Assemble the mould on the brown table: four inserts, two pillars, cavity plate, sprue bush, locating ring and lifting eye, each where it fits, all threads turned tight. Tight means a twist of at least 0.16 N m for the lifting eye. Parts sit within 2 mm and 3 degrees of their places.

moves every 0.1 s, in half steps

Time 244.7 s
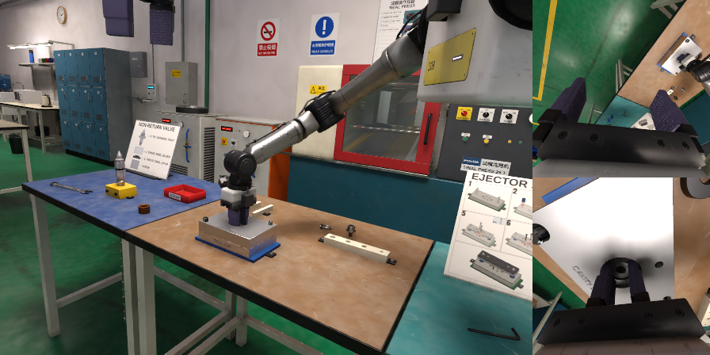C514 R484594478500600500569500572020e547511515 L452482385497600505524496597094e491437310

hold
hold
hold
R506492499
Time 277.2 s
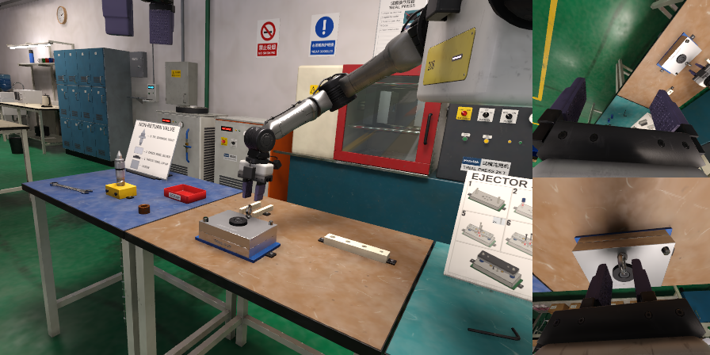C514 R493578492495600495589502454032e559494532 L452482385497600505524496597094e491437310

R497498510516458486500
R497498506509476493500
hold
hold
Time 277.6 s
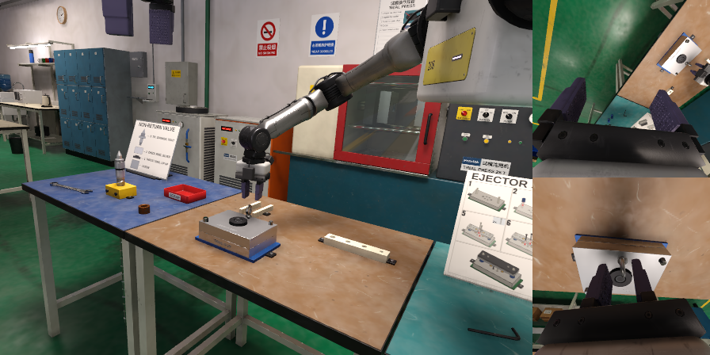C514 R493578493500600500595500468032e555494531 L452482385497600505524496597094e491437310

R500500500500500500500
hold
R500502498500500500488
R495522489500504500500
R492544479500506500500
R493550475500508500500
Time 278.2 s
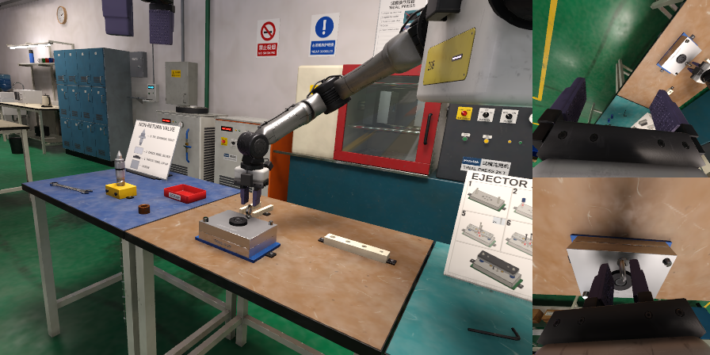C514 R492584491500600500594499466022e554497528 L452482385497600505524496597094e491437310

R494544479500508500500
R495526491
hold
R500500500
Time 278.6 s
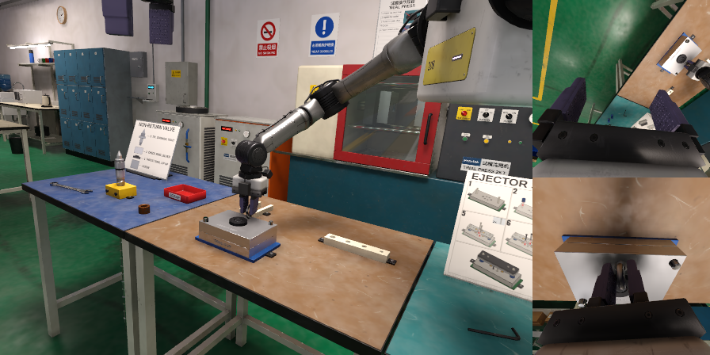C514 R491588489500600500593500463020e552501525 L452482385497600505524496597094e491437310

R500500500500500500480
hold
hold
hold
hold
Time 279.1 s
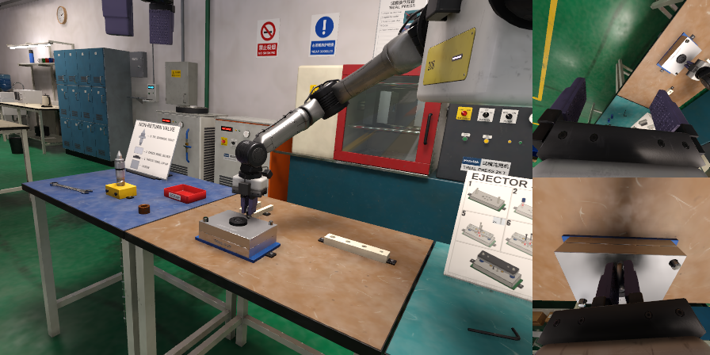C514 R491588489500600500593499463008e552501525 L452482385497600505524496597094e491437310

hold
hold
hold
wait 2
R500500500500530500500
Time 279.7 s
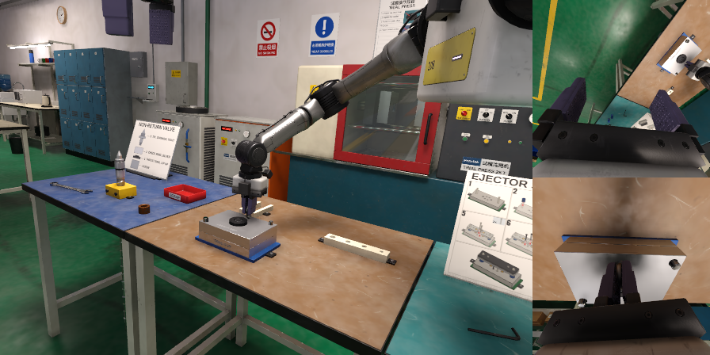C514 R491588489500600500592500462008e552501525 L452482385497600505524496597094e491437310

R500500500500564500500e502504500
R500500500500592500500
R500500500500604500500
R500500500500612500500
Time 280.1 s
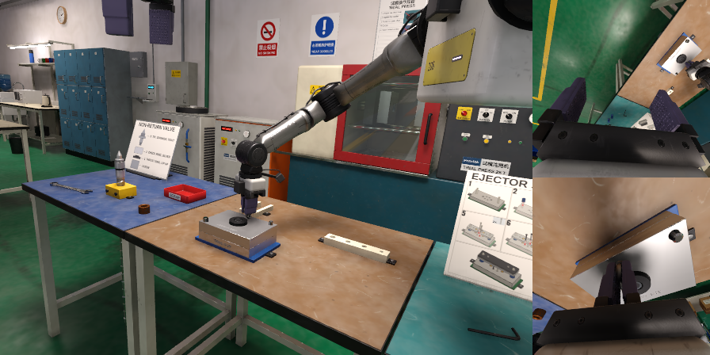C514 R491588489500600500549500413008e553502525 L452482385497600505524496597094e491437310

R500500500500612500500
R500500500500612500500e508512497
R500500500500612500500
R500500500500612498500
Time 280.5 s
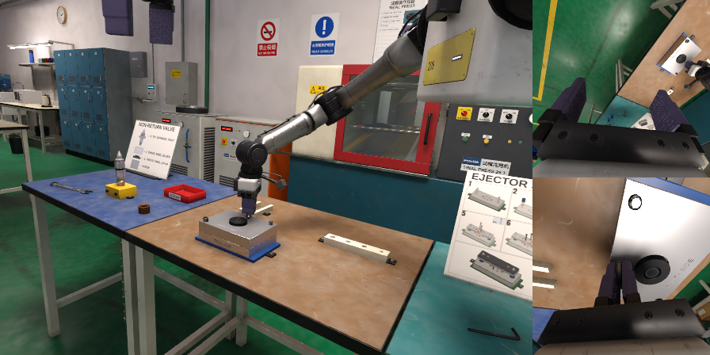C514 R491588489500600500472500404008e555506524 L452482385497600505524496597094e491437310

R500500500500612498500
R500500500500612500500
R500500500500614500500e511514495
R500500500500614500500
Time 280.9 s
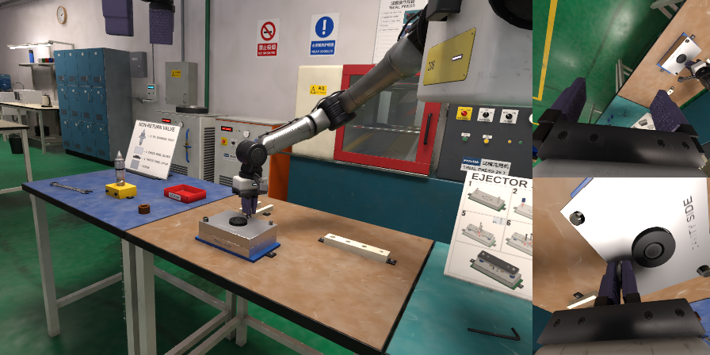C514 R491588489500600500411500454008e558510523 L452482385497600505524496597094e491437310

R500500500500612500500
R500500500500612500500
R500500500500612500500e511518491
R500500500500612500500
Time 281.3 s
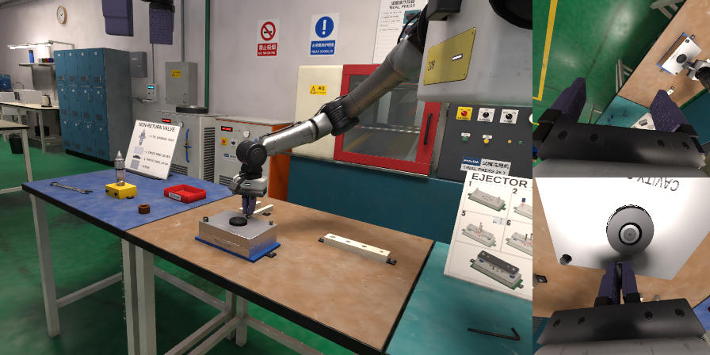C514 R491588489500600500405500531008e561513521 L452482385497600505524496597094e491437310

R500500500500604500500
R500500500500568500500
R500500500500528500500
hold
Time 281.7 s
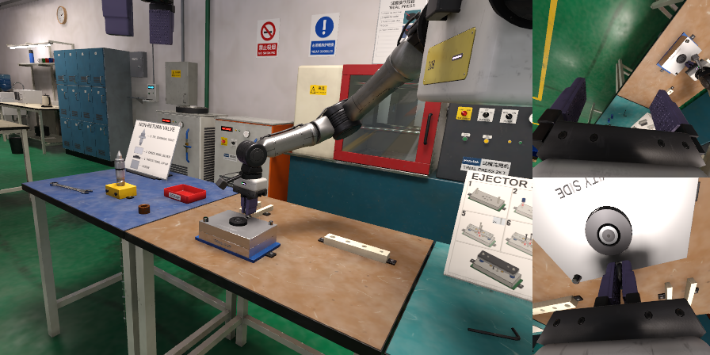C514 R491588489500600500425500566008e562516520 L452482385497600505524496597094e491437310

hold
R500500500500496500538
R500500500500486500500
R500500500500448500500e491486509
R500500500500410500500
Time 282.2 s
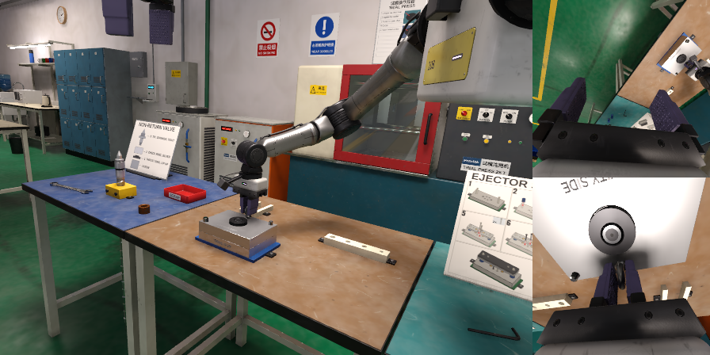C514 R491588489500600500416500554020e562515521 L452482385497600505524496597094e491437310

R500498500500388500500
R500498500500384500500
R500500498498384500500e485476508
R500500500500384500500
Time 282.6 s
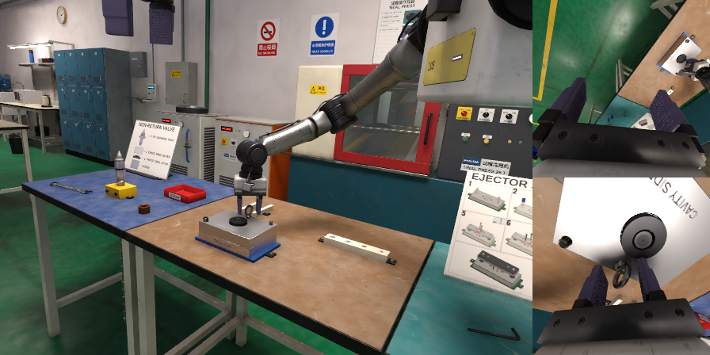C514 R491588488500600500403500476046e559511523 L452482385497600505524496597094e491437310

R500500502500384500500
R500500500500382498500
R500500500500384500500
R500500500500384500500e485478506
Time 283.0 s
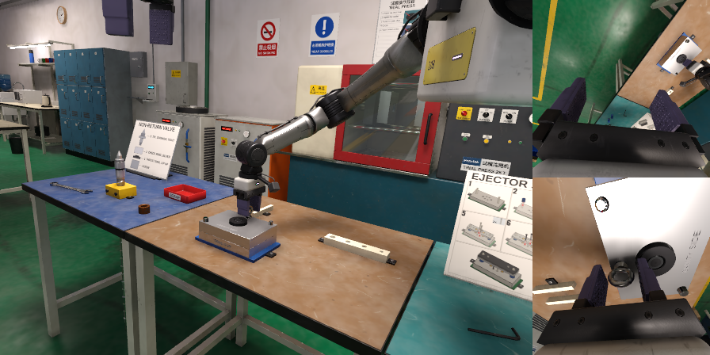C514 R491588489500600500452500412046e556507524 L452482385497600505524496597094e491437310

R502500500500384500500
R498498500500382500500
R498500500500384500500
R500500500500388500500
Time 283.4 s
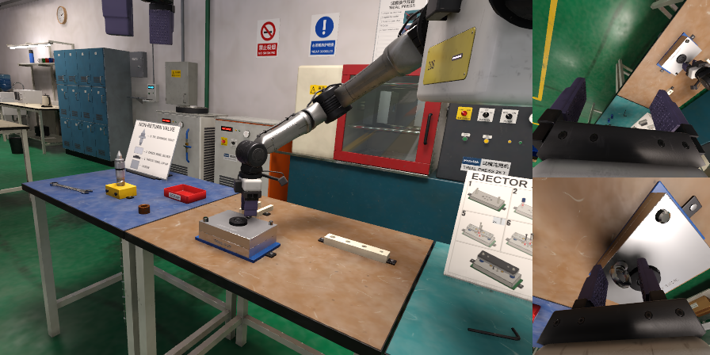C514 R491588489500600500533500406046e554504525 L452482385497600505524496597094e491437310

R500500500500414500500
R500500500500442498500e492486503
R500500500500458498500
R498498500500462500500
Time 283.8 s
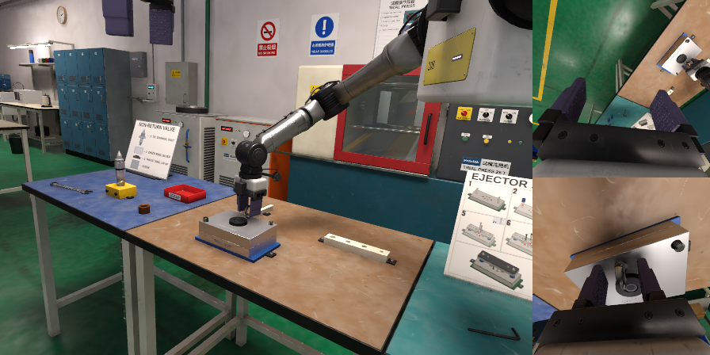C514 R491588489500600500574500432046e552501525 L452482385497600505524496597094e491437310

R500500500500462500500
R502500500500458500500
R500500500500432500500
R500500500498402500500
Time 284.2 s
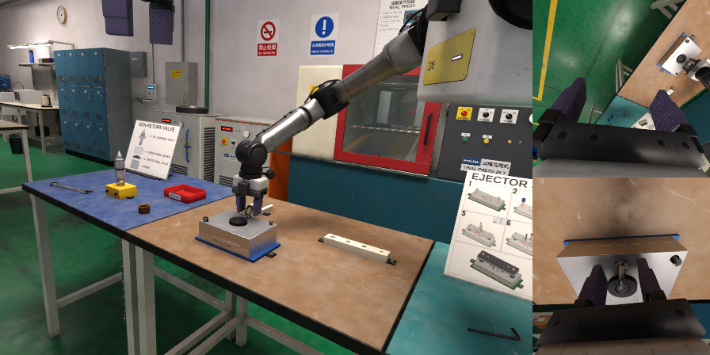C514 R491588489500600500592500462046e551500525 L452482385497600505524496597094e491437310

R500500500498386500500e486482500
R500500500500384500500
R498500500500384500500
R500500498500388500500
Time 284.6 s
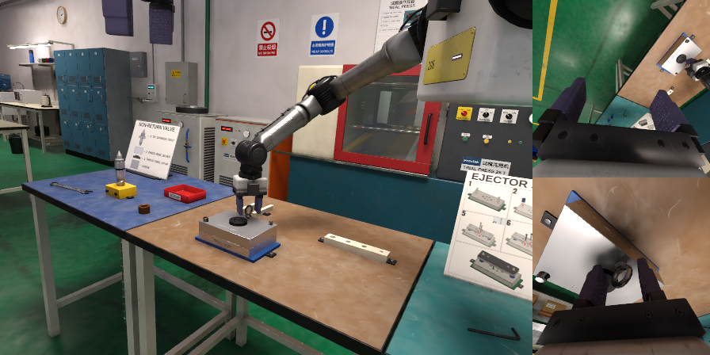C514 R491588489500600500591500541046e549497525 L452482385497600505524496597094e491437310

R502500500500414500500
R500500500500442500500
R500500500500460500500
R500500500500462500500
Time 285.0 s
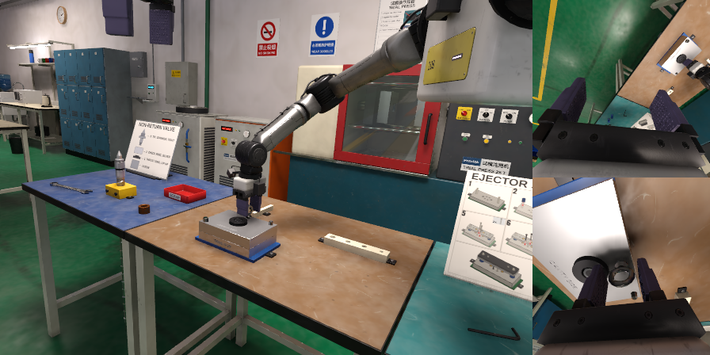C514 R491588489500600500561500579046e548496525 L452482385497600505524496597094e491437310

R500500500500462500500e494490501
R500500502498456500500
R498498500498432500500
R500500500500408500460
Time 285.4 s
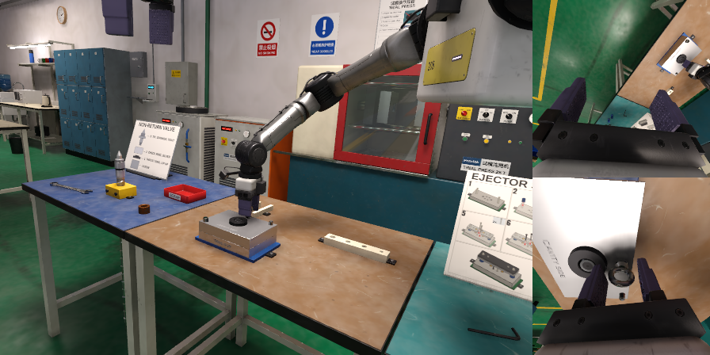C514 R491588489501600500529500596046e546494525 L452482385497600505524496597094e491437310

R500500498500418500460
R500500500500442500460
R500500502500458500500
R500500500500462500460e494490499
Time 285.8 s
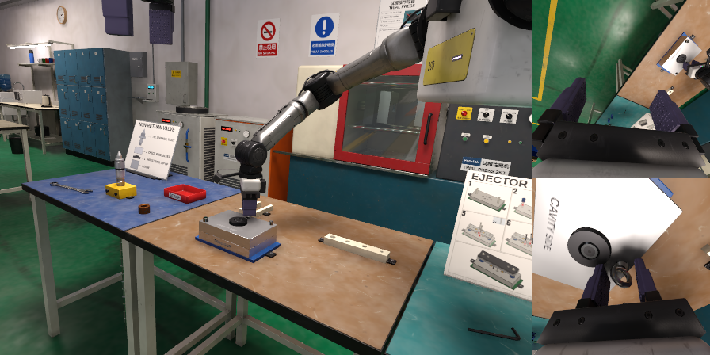C514 R491588489500600500482500598034e545493525 L452482385497600505524496597094e491437310

R500500500500462500466
R500500500500470500500
R500500500500510500500
R502500500500554500500
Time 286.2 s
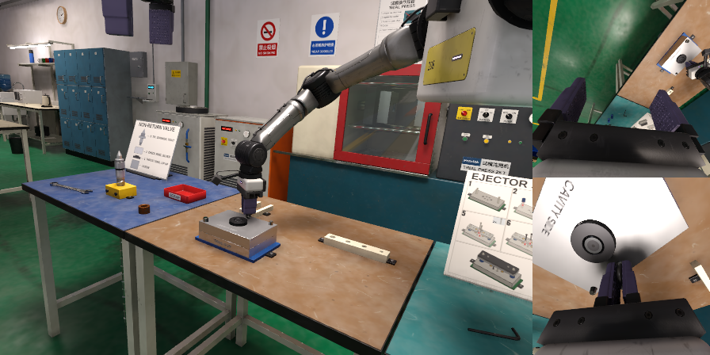C514 R491588489500600500468500595008e544492525 L452482385497600505524496597094e491437310

R502500500500588500500
R502500500500606500500
R502500500500616500500e508510501
R502500498500616500500
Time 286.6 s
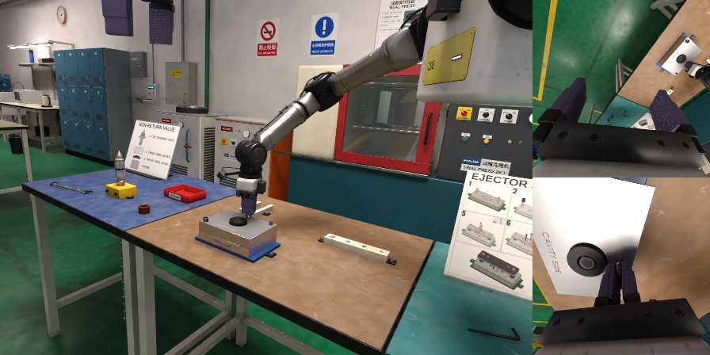C514 R491588489500600500536500593008e547494525 L451482385497600505524496597094e491437310

R502500498500616500500
R502500498500616500500
R500500498500616500500
R500500498500614500500e508512499
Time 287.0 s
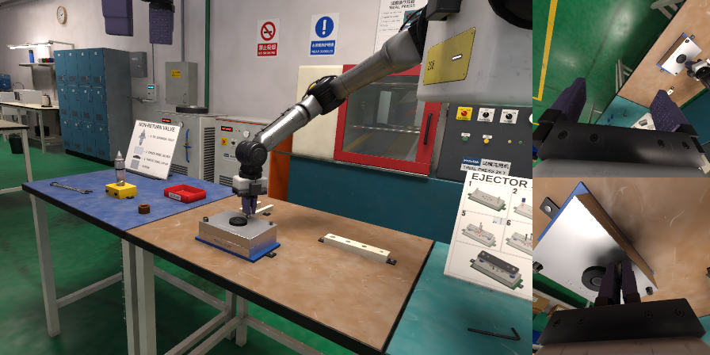C514 R491588489500600500593500537008e549498525 L452482385497600505524496597094e491437310

R500500498500614500500
R500500498500614500500
R500500498500614500500
R500500498500614498500e508514497
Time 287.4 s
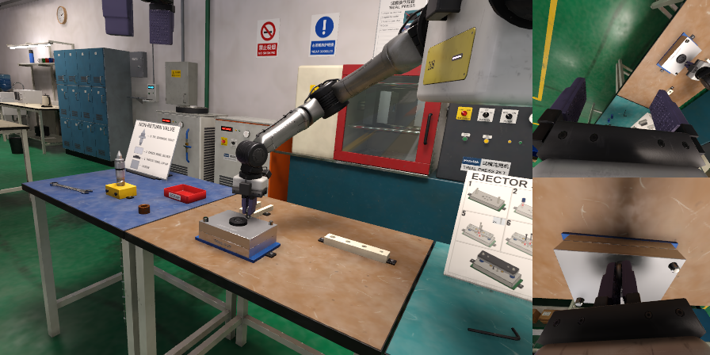C514 R491588489500600500591500458008e552501525 L452482385497600505524496597094e491437310

R500500498500616498500
R500500498500614498500
R498500498500614498500
R498500498500614498500e506514497
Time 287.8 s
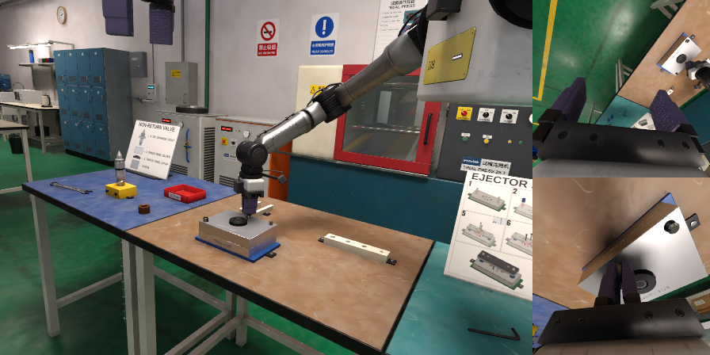C514 R491588489500600500532500405008e554504525 L452482385497600505524496597094e491437310

R498500500500616498500
R498500500500614498500
R498500500500614498500
R498500500500614500500e509516493
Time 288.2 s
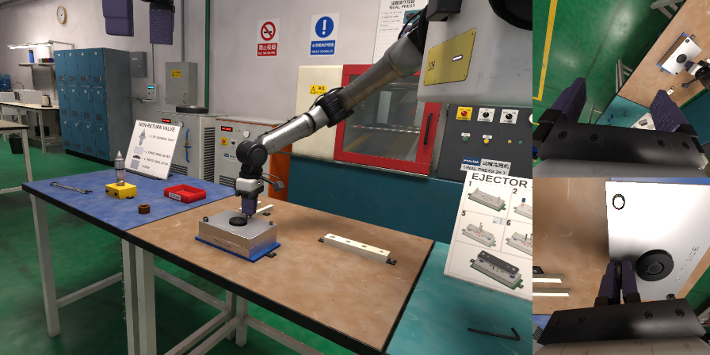C514 R491588489500600500453500412008e556507524 L452482385497600505524496597094e491437310

R498500500500616500500
R498500500500616500500
R500500500500614500500
R500500500500614500500e511516495
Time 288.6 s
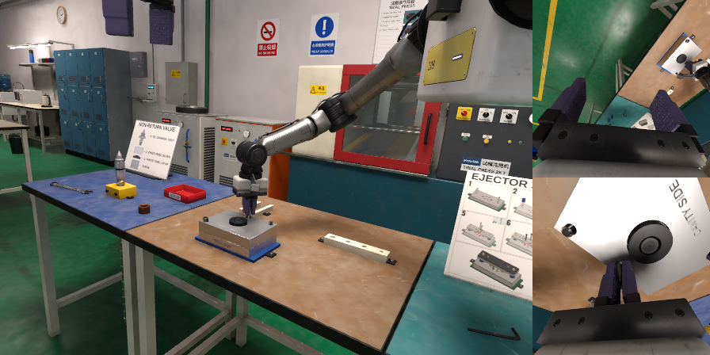C514 R491589489500600500403500474008e559511522 L452482385497600505524496597094e491437310

R500500500500616500500
R500500500500614500500
R500500500500614500500
R500500500500608500500e511516491
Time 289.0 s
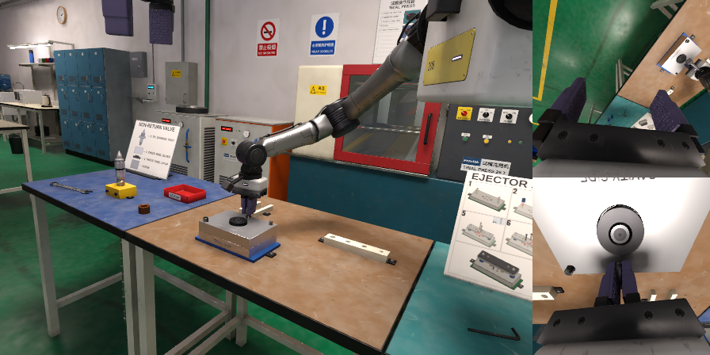C514 R491589489500600500415500552008e562516520 L452482385497600505524496597094e491437310

R500500500500570500500
R500500500500528500500
hold
hold
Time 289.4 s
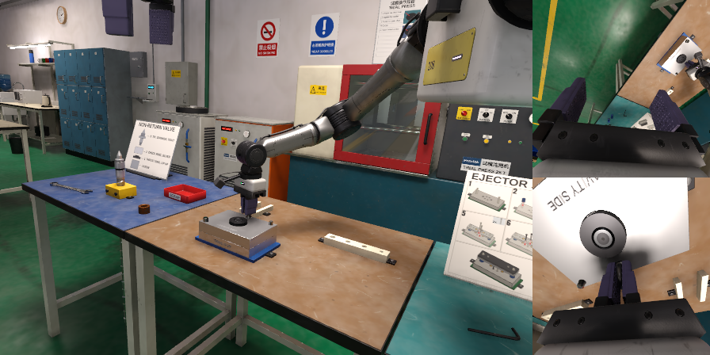C514 R491589489500600500435500576008e562517520 L452482385497600505524496597094e491437310

R502500500500496500538
R502500500500486500500
R502500500500448500500
R500500500500410500500
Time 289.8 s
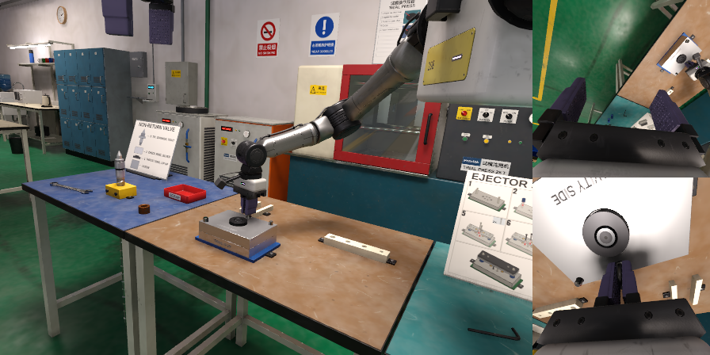C514 R491589489500600500424500565008e562516520 L451482385497600505524496597094e491437310

R500500500500388500500
R500500500500382500500e485476510
R500500502500384500500
R500500500498384500500
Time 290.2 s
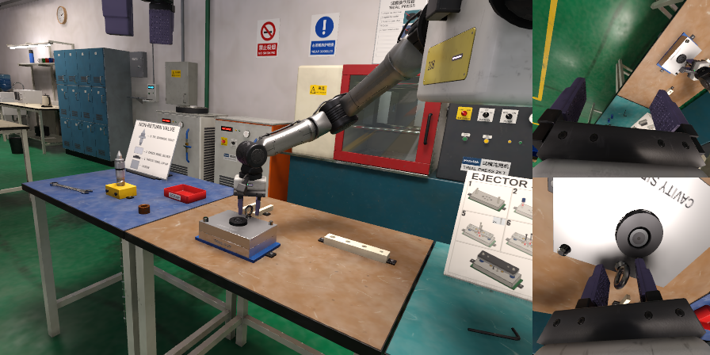C514 R491589489500600500400500490044e559512522 L452482385497600505524496597094e491437310

R500500500498384500500
R500498500500382500500e485478508
R500500502500382500500
R500500500500384500500
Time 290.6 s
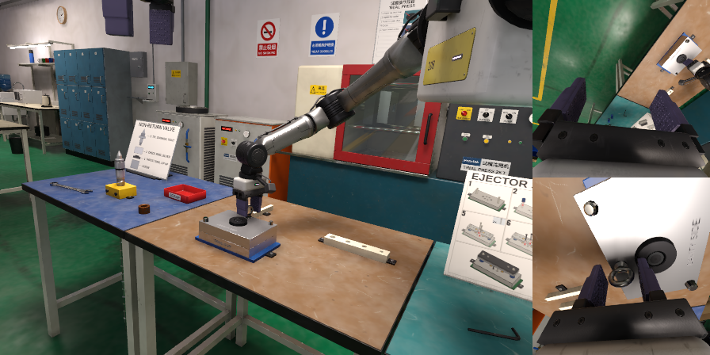C514 R491589489500600500440500420046e557508524 L452482385497600505524496597094e491437310

R500500500500384500500
R500500498500384500500e485480504
R500498500500382500500
R500498500500382500500
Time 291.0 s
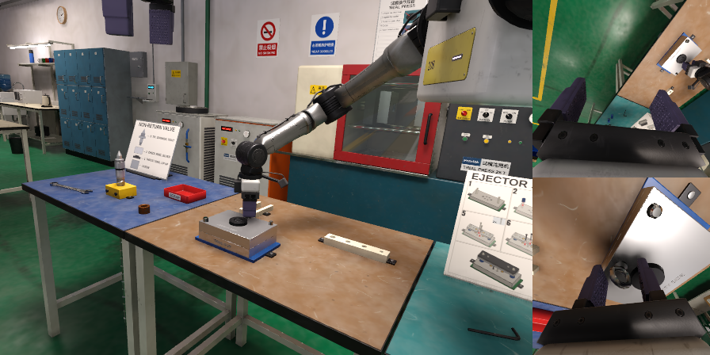C514 R491589489500600500519500402046e554504525 L452482385497600505524496597094e491437310

R500500500500384500500
R500500500500384500500
R500500500500382500500e484480502
R500500500500382500500
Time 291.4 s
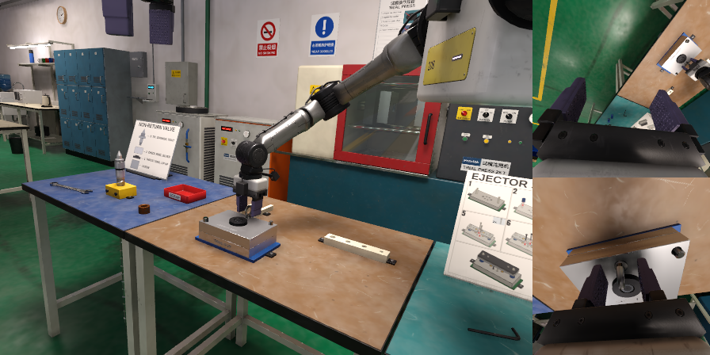C514 R491589489500600500585500448046e552501525 L452482385497600505524496597094e491437310

R498500500500384500500
R500500500500384500500
R500500500500384500500
R500500500500384500500e486482500
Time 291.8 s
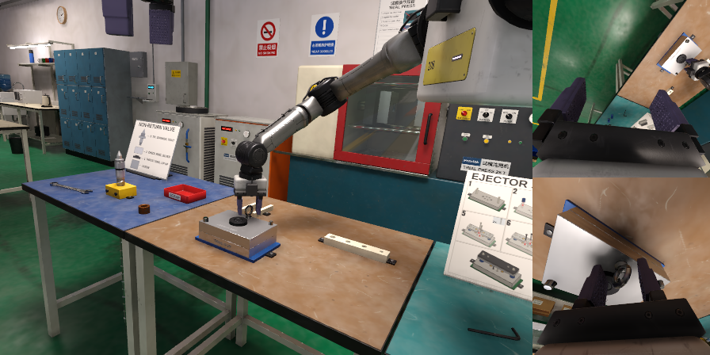C514 R491589489500600500596500528046e549498525 L452482385497600505524496597094e491437310

R500500500500384500500
R500500500500382500500
R500500500500382500500
R500500500500382500460
